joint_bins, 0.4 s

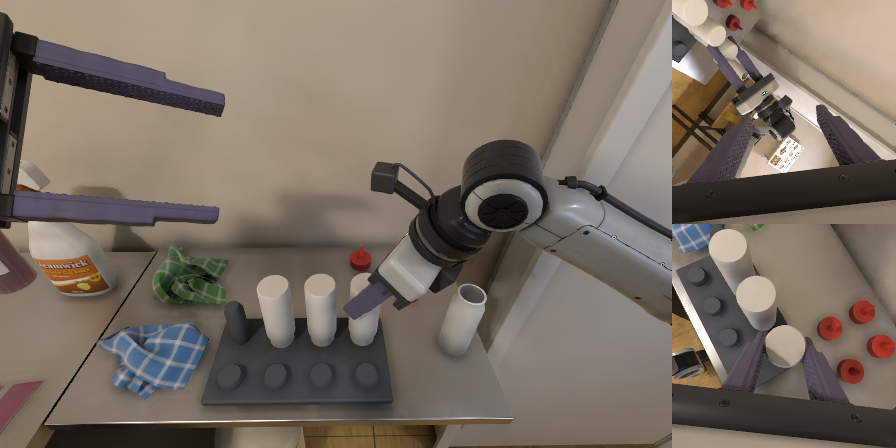R joints 67 34 -58 117 70 -88 -160, 456 -41 1018, 27 38 -88, 81 -58 0, 45. L joints 53 62 -15 127 114 -63 -57, 395 109 1268, 33 -88 -33, 71 0 71, 85. Torso joints 396. Base. Head 0 37. Camera 157 0 1379, 80 0 -60, 0 -100 0

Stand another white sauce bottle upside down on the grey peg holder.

129 128 128 128 129 128 128 109 128 128 128 128 128 128 128 169 128 128 128 128 128 128
